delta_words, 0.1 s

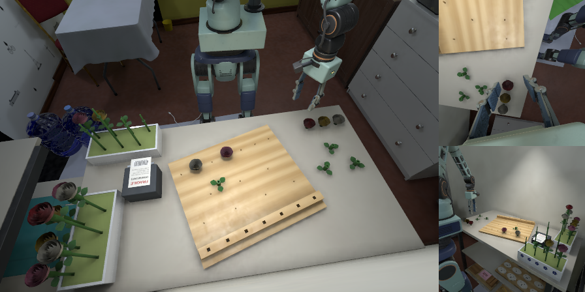R 289 567 547, -1 100 0, -56 0 83, 61. Base. Camera 1524, -4 85 53, 100 5 0

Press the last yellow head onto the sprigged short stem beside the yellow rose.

R right 50 down 22 away 5 tipaway 0 B500500500
